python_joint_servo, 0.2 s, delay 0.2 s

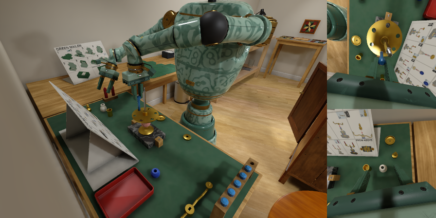R joints 22 62 -31 110 65 -63 -141, 504 -350 134, 57 15 -81, 25 -97 0, 68. L joints 102 -1 -111 76 126 -85 9, 472 -48 201, 0 0 -100, 100 -1 0, 20. Torso joints 352. Base. Camera 830 487 546, -59 -60 -54, -73 69 3
right.servo_j([0.392, 1.087, -0.546, 1.921, 1.130, -1.098, -2.464])
right.gripper.move(0.068)
left.servo_j([1.784, -0.019, -1.929, 1.329, 2.196, -1.487, 0.152])
left.gripper.move(0.020)
torso.move(0.352)
base.move(0.000, 0.000, 0.000)

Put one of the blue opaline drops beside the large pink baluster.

left.servo_j([1.686, -0.037, -1.959, 1.283, 2.100, -1.427, 0.128])
left.gripper.move(0.000)
